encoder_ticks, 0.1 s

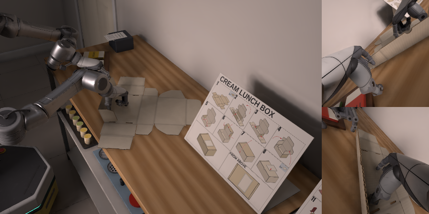R joints 67 36 -58 90 70 -60 6, 725 -25 17, 1 0 -100, 55 83 1, 63, tips 10 -4 134, 16 104 135, 7 47 78, -11 44 69. L joints 48 47 -61 130 11 -96 84, 610 148 35, 29 3 -96, -95 -10 -29, 44, tips 12 -9 132, 16 -92 133, 7 -47 80, -10 -43 71. Torso joints 579. Base. Camera 1030 -1174 920, -8 79 -60, 99 10 0
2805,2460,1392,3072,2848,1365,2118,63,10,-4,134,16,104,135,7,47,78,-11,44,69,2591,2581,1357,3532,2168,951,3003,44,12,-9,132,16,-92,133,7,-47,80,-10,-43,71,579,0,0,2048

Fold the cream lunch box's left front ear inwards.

2796,2458,1388,3067,2846,1372,2113,48,10,1,135,16,101,136,7,47,76,-11,44,66,2608,2596,1363,3473,2196,1048,2967,37,12,-16,132,16,-85,133,7,-47,78,-10,-43,69,578,0,0,2048
